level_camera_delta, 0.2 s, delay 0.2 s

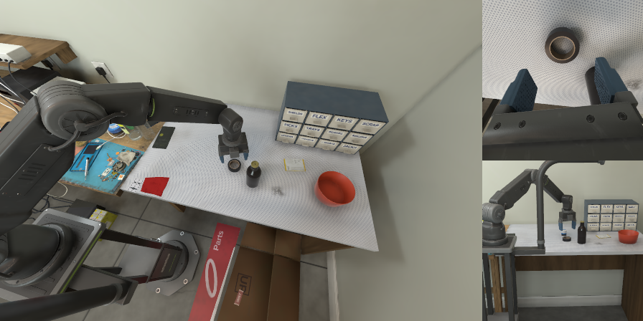R -29 521 355, 0 100 0, 99 0 15, 80. Camera 1373, 0 84 54, 100 0 0

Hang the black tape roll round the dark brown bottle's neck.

R499541502500500500500
